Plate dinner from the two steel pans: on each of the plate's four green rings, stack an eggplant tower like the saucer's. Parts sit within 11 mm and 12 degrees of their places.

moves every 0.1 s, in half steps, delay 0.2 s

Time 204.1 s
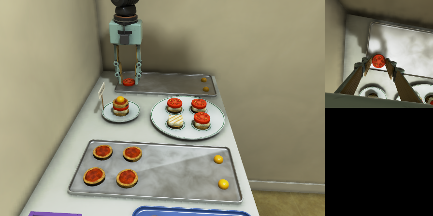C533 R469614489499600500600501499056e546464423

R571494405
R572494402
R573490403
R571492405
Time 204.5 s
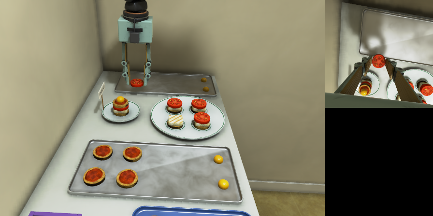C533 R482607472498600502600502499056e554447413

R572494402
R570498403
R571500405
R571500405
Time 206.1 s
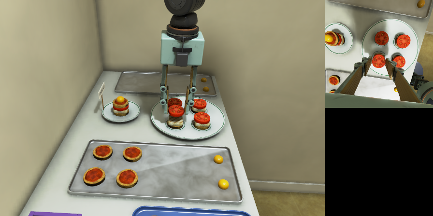C533 R518606422500600500600500499056e568420389

R500516500
R500508500501500502516
R500502500
hold
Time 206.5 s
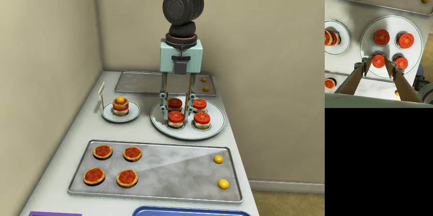C533 R518611422500600500600500499056e565423391

hold
hold
hold
hold
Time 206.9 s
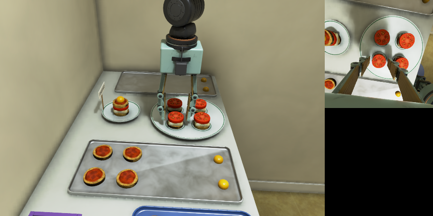C533 R518612422500600500600500499072e565423391

R500484500
R498470497500500500495
R480458477
R457462455
R436480431
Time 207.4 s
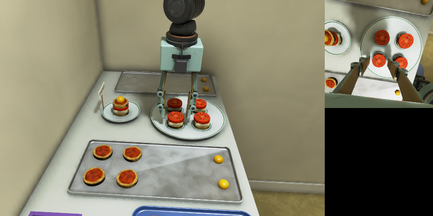C533 R518609422500600500600500499072e566422390

R426502418
R420514413
R419514411
R419512411
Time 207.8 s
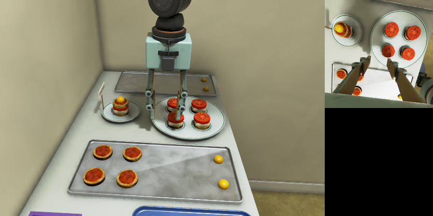C533 R506604410500600501600500499067e562420380

R419514411
R419514411
R420514413
R419512411
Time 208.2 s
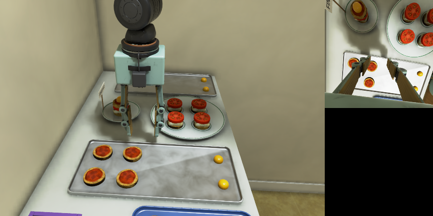C533 R492606394501600502600499499067e552425369

R419514411
R422514416
R430516423
R447518442
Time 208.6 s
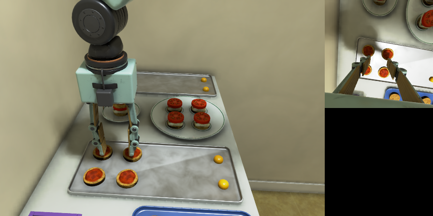C533 R473609374501600502600499499067e542431357

R468518464
R486514485
R495506496
R500502500497500502500
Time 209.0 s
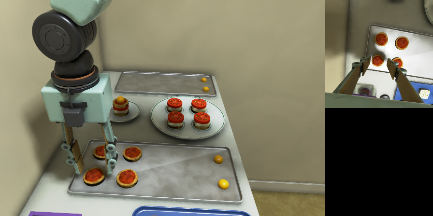C533 R462612362501600502600499499067e535437350

hold
R501500502
hold
hold
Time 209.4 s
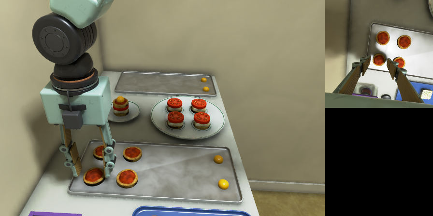C533 R461613361500600500600500499067e534437350

R500512500
R501522502
R500528503
R498520501
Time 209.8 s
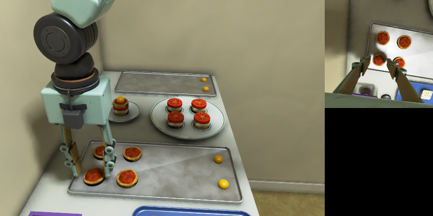C533 R461614361500600500600500499067e534437350

R500510500
hold
hold
R500500500500500500486
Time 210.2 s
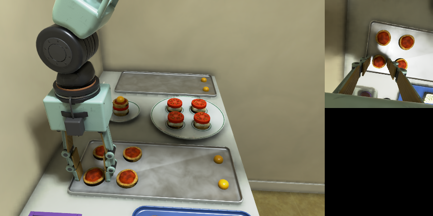C533 R461618362500600500600500499067e532440351

hold
hold
hold
hold
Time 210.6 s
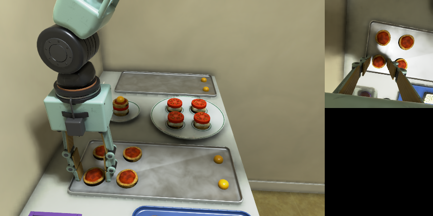C533 R461618362500600500600500499062e532440351

hold
hold
hold
R500488500
R501472502
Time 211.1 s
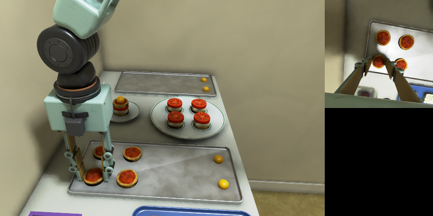C533 R461618362500600500600500499055e532440351

R507450510
R516440525
R536454555
R555476584
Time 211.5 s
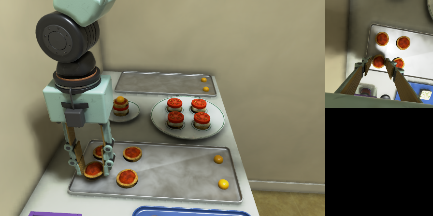C533 R462611363500600500600500499055e535436351

R564494599
R567494600
R566494598
R565494601
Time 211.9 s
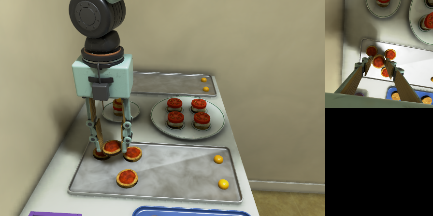C533 R473606380499600499600501499055e544430360

R566494603
R567494600
R566496598
R567494600
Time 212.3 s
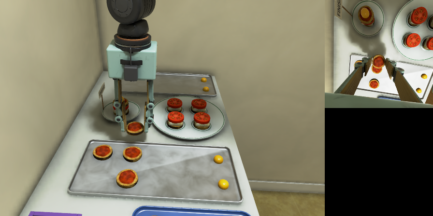C533 R487605400499600499600501499055e552426373

R567494600
R567494600
R564494599
R563494598
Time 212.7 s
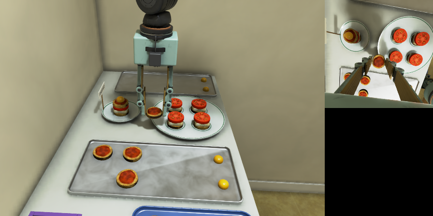C533 R501604420499600499600501499055e560424385

R560494590
R552496576
R536498555
R521498534
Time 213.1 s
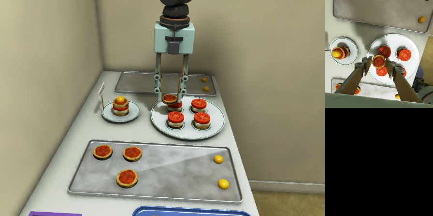C533 R514603439499600498600501499055e569423396

R509500516
hold
hold
hold
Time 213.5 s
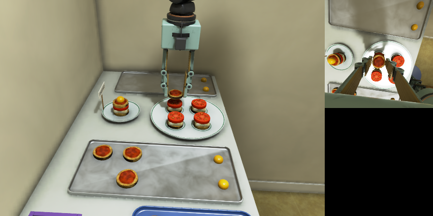C533 R518602446499600499600501499055e573423401

R498514501502500499500
R498528501
R498532501
R500524500
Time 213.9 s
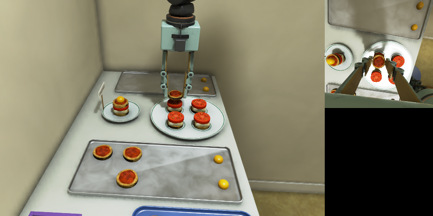C533 R518604446500600500600500499055e572424401

R500514500
R500510500500500500517
hold
hold
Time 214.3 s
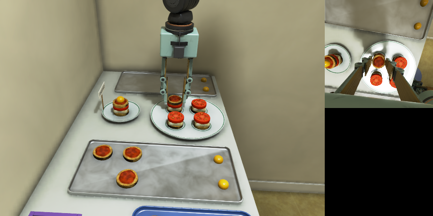C533 R518608446500600500600500499055e569427403

hold
hold
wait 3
R500484500
R496470495500500500495
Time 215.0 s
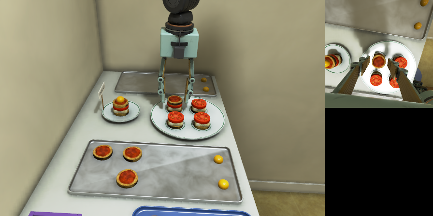C533 R518609446500600500600500499072e569427403

R480458477
R459462455
R439476431500500500500
R426498418
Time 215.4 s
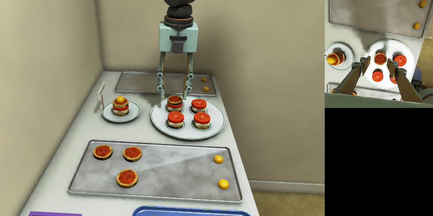C533 R515603443500600500600500499067e570424400

R420514413
R420518413
R422518411
R420520413
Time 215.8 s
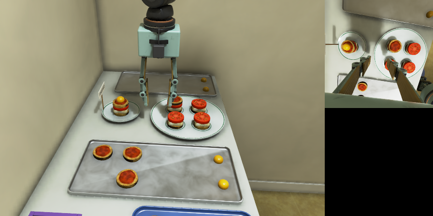C533 R500602427501600501600499499067e563424390

R419520411
R420520413
R420518413
R423520413
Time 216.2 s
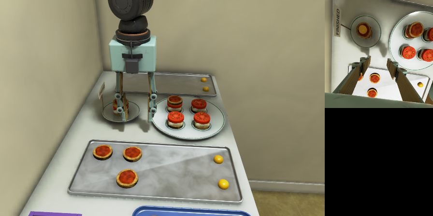C533 R484606409501600501600499499067e551429379

R424522415
R430522423
R448520444
R468518467
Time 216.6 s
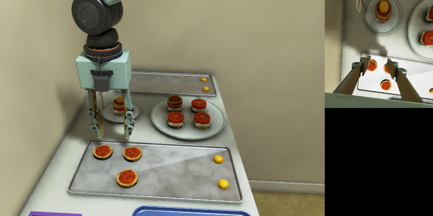C533 R468610391502600501600498499067e541435369

R488512487
R495506496
R500500500
hold
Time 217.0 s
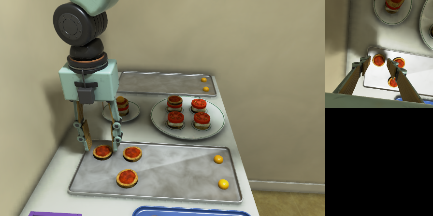C533 R462613385501600501600499499067e535439364

R500502500
R500512500
R500522500
R500526500
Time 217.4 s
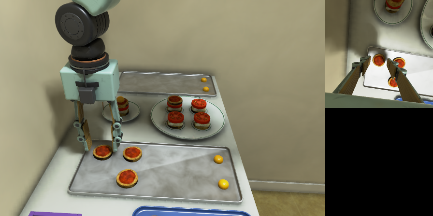C533 R462614385500600500600500499067e536439364

R502520499
R502512499
hold
hold
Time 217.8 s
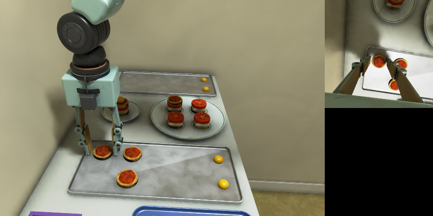C533 R462618385500600500600500499067e534441365

R500500500500500500486
hold
hold
hold
hold
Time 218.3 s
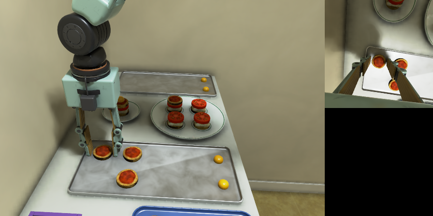C533 R462618385500600500600500499061e533442365

hold
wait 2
R500486500
R501470502
R516448511
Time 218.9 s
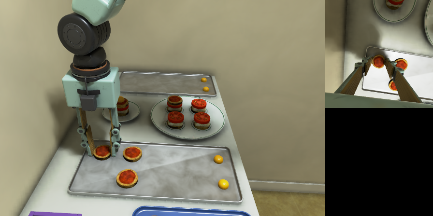C533 R462618385500600500600500499055e533442365

R532440523
R562452543
R584476560
R597492567
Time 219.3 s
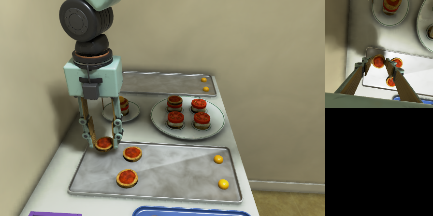C533 R465609387500600500600500499055e539435365

R599490569
R599490569
R599490569
R599490569
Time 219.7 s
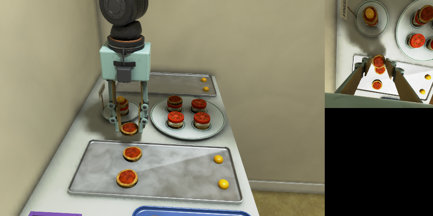C533 R484606399499600500600501499055e551427373

R596490568
R591490565
R582492556
R561494542
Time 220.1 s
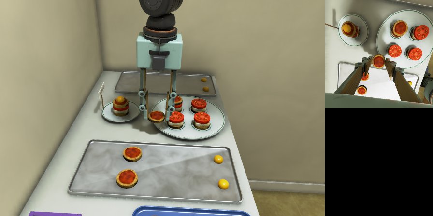C533 R504604413498600499600502499055e563421382

R538498527
R517498512
hold
hold
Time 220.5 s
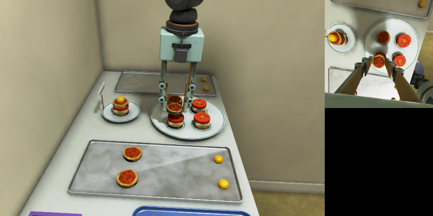C533 R516602422498600499600502499055e571418388

hold
R500514500
R500528500
R499532498
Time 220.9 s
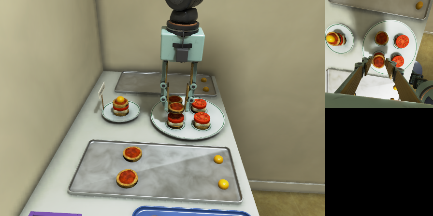C533 R518602423500600500600500499055e570418388

R500526500
R500514500
R500508500500500500517
hold
